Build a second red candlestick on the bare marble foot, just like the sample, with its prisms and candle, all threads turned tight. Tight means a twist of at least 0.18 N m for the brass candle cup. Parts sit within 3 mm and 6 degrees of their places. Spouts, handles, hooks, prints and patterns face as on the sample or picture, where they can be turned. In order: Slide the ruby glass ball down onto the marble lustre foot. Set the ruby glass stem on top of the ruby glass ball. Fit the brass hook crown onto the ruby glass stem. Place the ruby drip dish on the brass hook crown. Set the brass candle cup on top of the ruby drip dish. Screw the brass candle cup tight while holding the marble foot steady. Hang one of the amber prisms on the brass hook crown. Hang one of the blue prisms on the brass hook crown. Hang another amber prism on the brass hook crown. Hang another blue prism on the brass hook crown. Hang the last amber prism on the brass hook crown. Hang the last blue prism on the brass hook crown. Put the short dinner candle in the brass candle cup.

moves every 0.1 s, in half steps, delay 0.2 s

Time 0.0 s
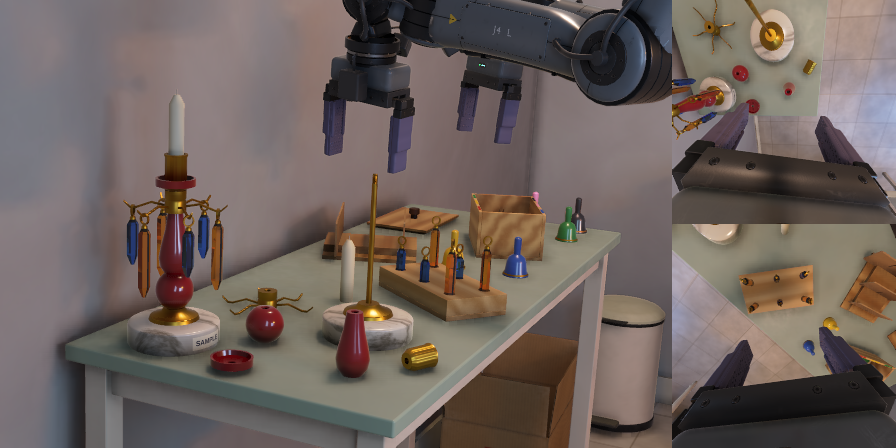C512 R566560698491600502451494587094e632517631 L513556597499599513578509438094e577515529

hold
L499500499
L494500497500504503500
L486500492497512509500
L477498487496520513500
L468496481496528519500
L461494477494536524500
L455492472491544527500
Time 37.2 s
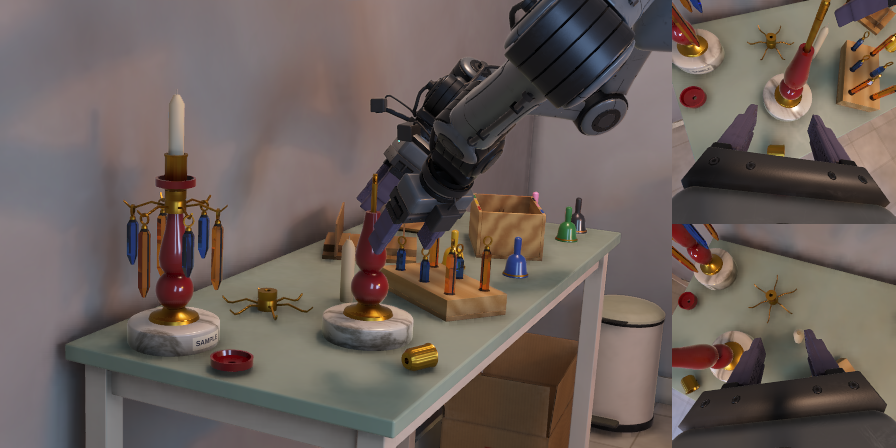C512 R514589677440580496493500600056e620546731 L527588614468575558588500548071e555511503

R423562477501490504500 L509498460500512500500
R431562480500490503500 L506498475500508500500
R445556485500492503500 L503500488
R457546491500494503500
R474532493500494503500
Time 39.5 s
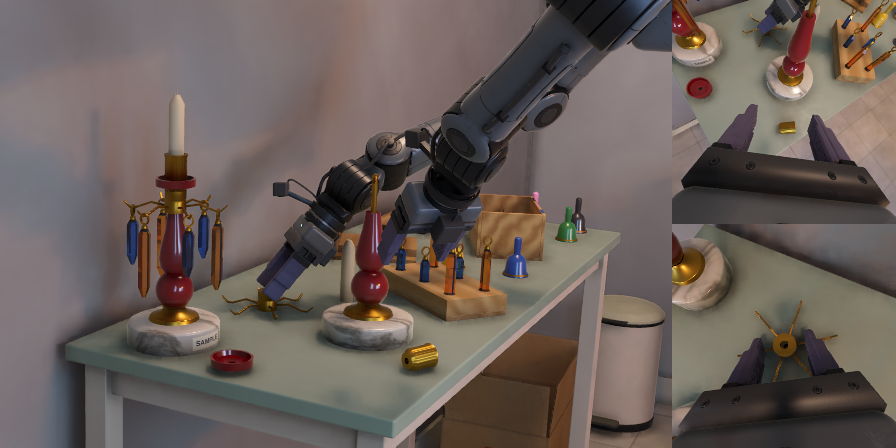C512 R478622668439578487480500598056e588543707 L530588601476575561593500537071e561497493

hold
hold
R502502499500500500471
hold
R500500500
hold
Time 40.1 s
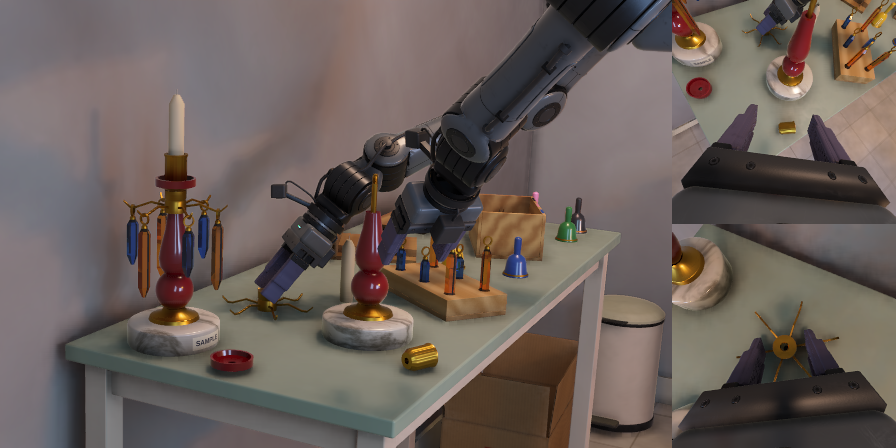C512 R477623668439578487479500598056e587542706 L530588601476575561593500537071e561497493

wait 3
R500500500500500500495
hold
hold
R500480500
R503458500
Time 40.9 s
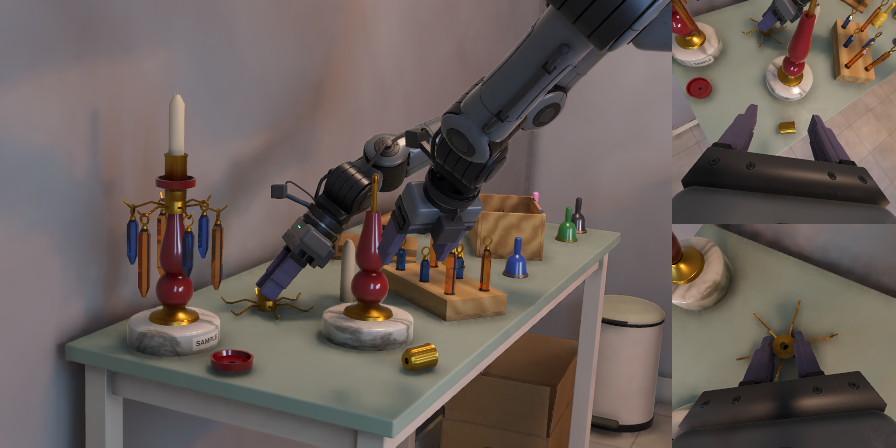C512 R477623668439578487479500598030e587542706 L530588601476575561593500537071e561497493

R509434498500494500500
R519422495500488500500
R535416496500484500500e530498550
R546414497500480500500
R551416500500480500500
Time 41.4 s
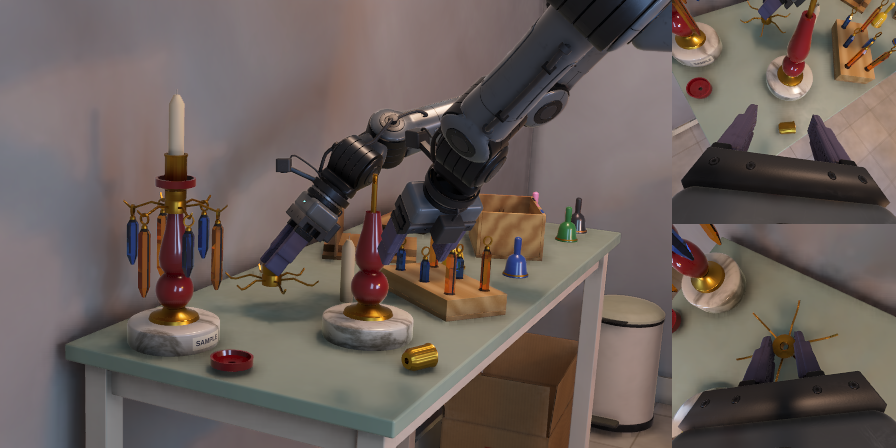C512 R480610667440578484475500597030e590541714 L530588601476575562593500537071e561497493

R549416504500482500500
R549416504500482500500
R549414504499482498500
R547414501499482498500
R549416494500484500500
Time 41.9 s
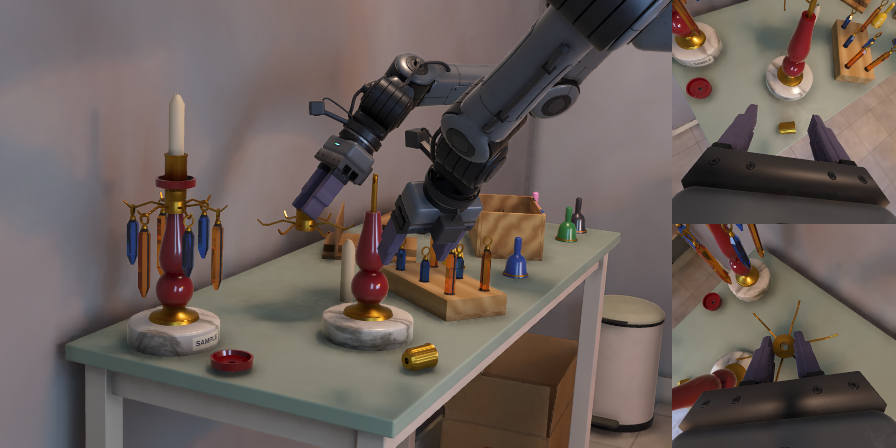C512 R493586668443578475459499591030e597539728 L530588601476575562593500537071e561497493

R556424481500486500500
R560434466499486498500e495492507
R558450454499486498500e490490503
R553464448500488500500e483478511
R545472457500492500500e481468518
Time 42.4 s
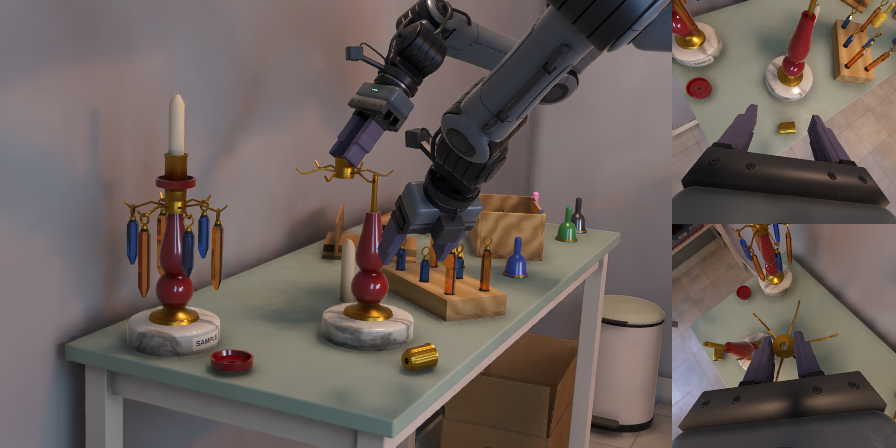C512 R508565664447578466446500584030e598534734 L530588601476575562593500537071e561497493

R538476470499494498500e482466519
R526480482499496498500e487472516
R514486489500496500500e490480510
R505494493e494490505
hold
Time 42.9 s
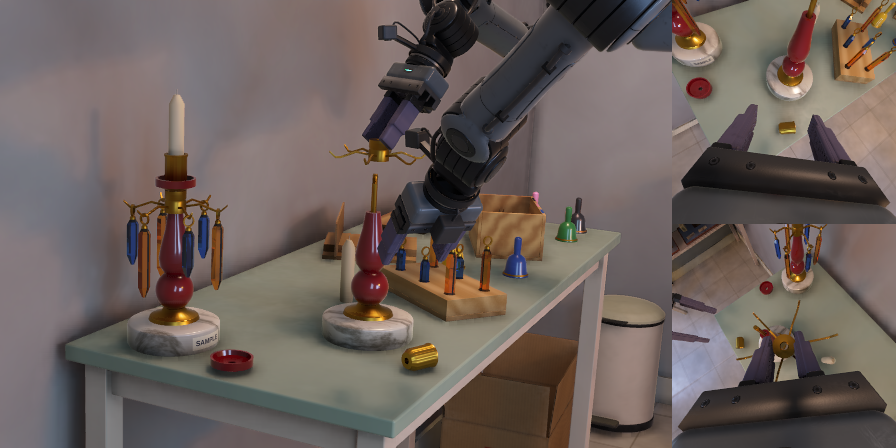C512 R520557655450578463440500580030e594527738 L530588601476575561593500537071e561497493

hold
hold
hold
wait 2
R497500480e482490494
R493500459e466482486
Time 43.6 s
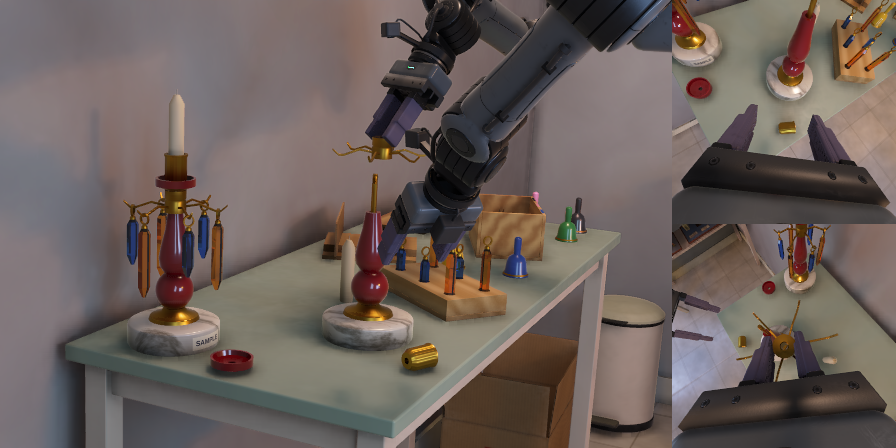C512 R520557654450578462439500579030e593526739 L530588601476575561593500537071e561497493

R490498449e461490473
R489500447e464500464
R490502452
R492502461
R497510477
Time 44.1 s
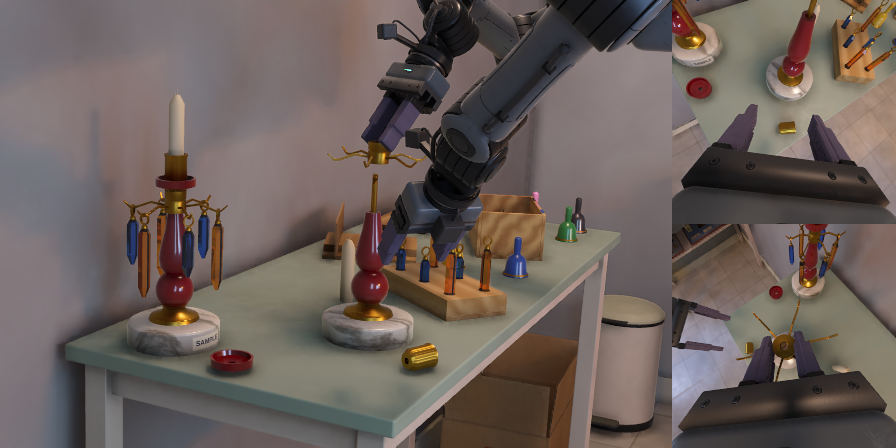C512 R519557644450578462439500579030e585524733 L530588601476575561593500537071e561497493

R499518488
R500520497
R500520500
R500526500
R500534500
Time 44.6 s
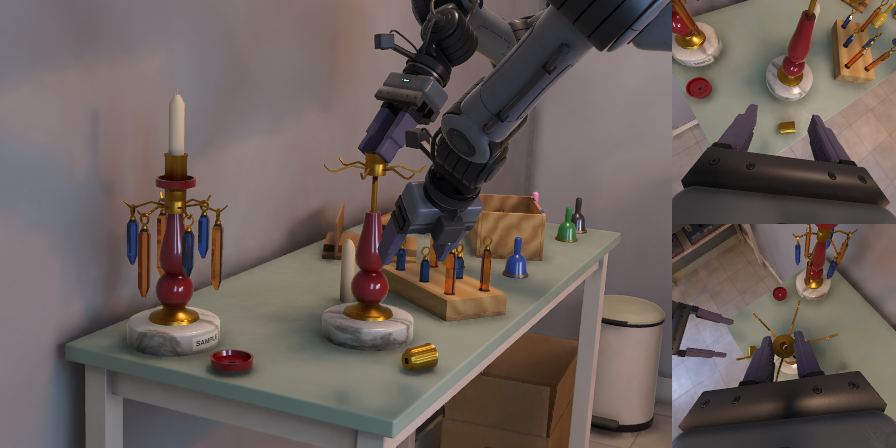C512 R517561637450578462439500580030e583526729 L530588601476575561593500537071e561497494

R501542502
R501544502
R500534500
R500524500
R500516500
